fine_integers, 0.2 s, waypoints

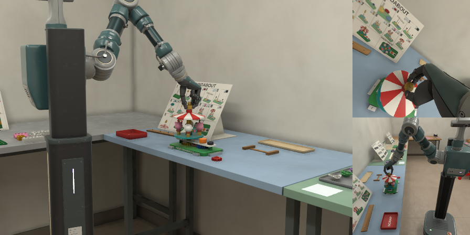R 106 -574 190, 0 0 -100, 18 -98 0, 19, tips 15 29 124, 23 64 125, 6 62 124, -10 43 56, -22 42 51. Base. Camera -1556 306 424, 89 -44 -15, -44 -90 0
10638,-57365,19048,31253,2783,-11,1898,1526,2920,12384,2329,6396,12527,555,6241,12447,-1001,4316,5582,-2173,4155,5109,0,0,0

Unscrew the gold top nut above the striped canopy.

10494,-57484,19101,25677,17903,82,402,1547,4439,11879,2232,5520,12233,554,5746,12243,-1013,4345,5558,-2123,4126,5173,-10,12,-4
